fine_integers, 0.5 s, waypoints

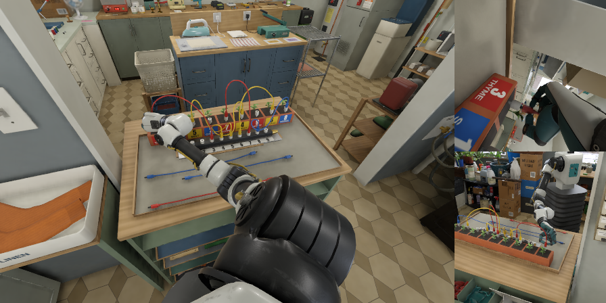R 637 -533 129, 65 -66 -37, 72 70 1, 6, tips 16 31 106, 18 60 107, 7 45 63, -10 43 55, -22 42 51. Base. Head -62 45. Camera 39 -77 644, 32 -62 -72, -88 -47 2
63722,-53317,12898,7825,18307,-5160,650,1572,3104,10649,1841,6033,10740,674,4474,6269,-999,4335,5541,-2165,4175,5072,0,0,0,-10781,7852

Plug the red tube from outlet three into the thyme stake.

63613,-53301,13849,7818,18287,-5160,669,1738,3114,10662,1740,6215,10743,574,4374,7363,-985,4010,6387,-2171,3952,5591,4,4,7,-10770,7852
